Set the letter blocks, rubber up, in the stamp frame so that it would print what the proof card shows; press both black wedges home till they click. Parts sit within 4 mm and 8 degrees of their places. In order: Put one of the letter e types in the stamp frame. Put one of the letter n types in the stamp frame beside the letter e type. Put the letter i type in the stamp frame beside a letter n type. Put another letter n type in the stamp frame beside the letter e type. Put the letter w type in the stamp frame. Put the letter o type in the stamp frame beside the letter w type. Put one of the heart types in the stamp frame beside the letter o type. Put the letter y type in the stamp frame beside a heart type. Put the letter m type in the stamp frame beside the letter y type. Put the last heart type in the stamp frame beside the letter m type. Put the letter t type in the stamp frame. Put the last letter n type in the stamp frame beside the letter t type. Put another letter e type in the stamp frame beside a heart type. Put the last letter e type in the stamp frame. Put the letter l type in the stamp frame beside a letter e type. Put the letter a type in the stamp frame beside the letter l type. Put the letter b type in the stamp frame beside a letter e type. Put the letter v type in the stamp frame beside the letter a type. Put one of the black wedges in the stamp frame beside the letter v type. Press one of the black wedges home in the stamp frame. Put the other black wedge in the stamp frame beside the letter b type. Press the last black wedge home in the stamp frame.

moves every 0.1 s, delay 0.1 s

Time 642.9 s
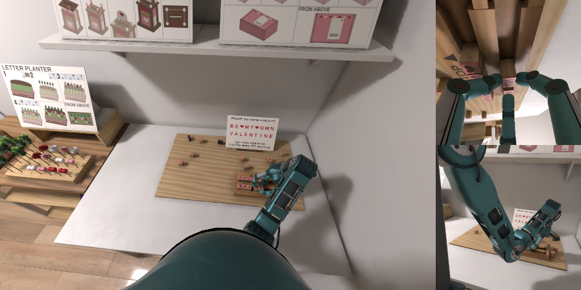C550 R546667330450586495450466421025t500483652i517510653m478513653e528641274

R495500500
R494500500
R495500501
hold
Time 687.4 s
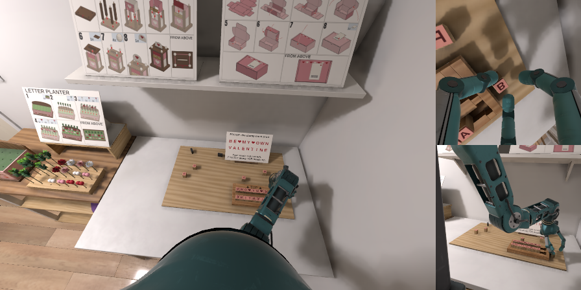C550 R582700332540591485539469413034t500475652i522513652m478513653e525642273

R499503500
hold
hold
hold
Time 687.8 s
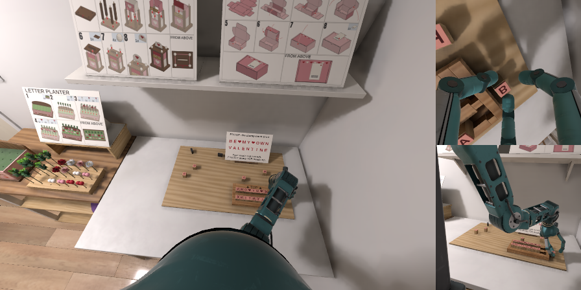C550 R582701332540591486539469413034t500475652i522513652m478513653e525642273

Rt500505501m503498501
R500500500
Rt500506500m504498500
Rt500504499m505497499
hold
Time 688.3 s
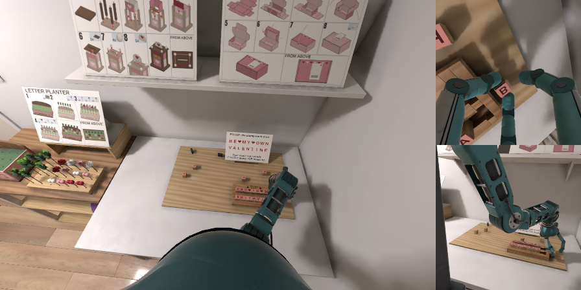C550 R582701332540591486539469413027t500481653i522513652m482510653e525642272

Rm504498499
Rt500503499m505497498
Rt500504499m506496497
Rt500505499m507496497
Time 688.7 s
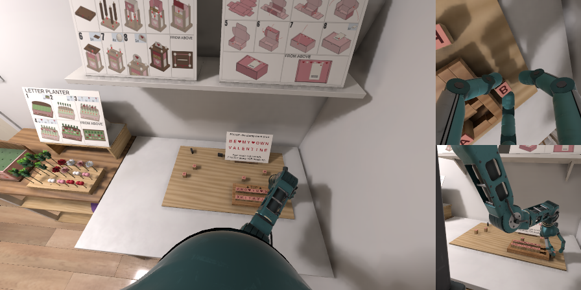C550 R582701332540591486539469413026t500481653i522513652m483510653e525642272

Rt500506498
Rt500507497
hold
R500499500
